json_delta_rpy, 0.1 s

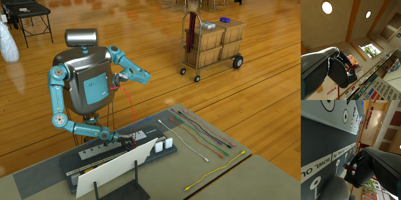R 578 -89 71, 84 1 -55, -1 100 0, 2, tips 18 34 107, 19 55 109, 7 45 63. L 494 -150 516, 45 -78 -44, -22 38 -90, 1, tips 17 -34 106, 19 -56 108, 6 -45 63. Base. Camera 1492 -974 1244, -56 64 -53, 75 66 0

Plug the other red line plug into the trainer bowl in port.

{"right": {"position": {"x": 0.3, "y": 0.4, "z": -2.0}, "grip": 0.00}, "left": {"position": {"x": 0.0, "y": 0.0, "z": -2.0}}}
